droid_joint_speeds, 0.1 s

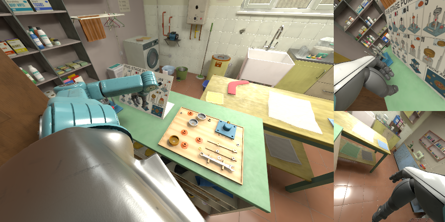R joints 94 102 -82 129 -110 69 -135, 371 -450 1142, 0 0 -100, 97 -24 0, 96, tips 15 -12 123, 21 106 124, 4 106 125. L joints -28 71 25 118 42 -113 123, 270 567 1012, 0 0 -100, 35 -94 0, 26, tips 15 -27 125, 24 -67 125, 7 -67 125. Torso joints 400. Base. Head 53 45. Camera 89 65 1459, 43 57 -70, 80 -60 0

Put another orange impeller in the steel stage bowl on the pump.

[0.01, 0.00, 0.02, 0.00, 0.01, 0.02, -0.01, 0.00, 0.000, 0.000, 0.000, 0.000, 0.000, 0.000, 0.000, 0.000, 0.000, 0.94, 0.47, -1.33, 0.03, 0.43, 0.17, 0.70, 0.73, 0.000, 0.000, 0.000, 0.000, 0.000, 0.000, 0.000, 0.000, 0.000, -0.005, 0.000, 0.000, 0.00, 0.00, 0.00]
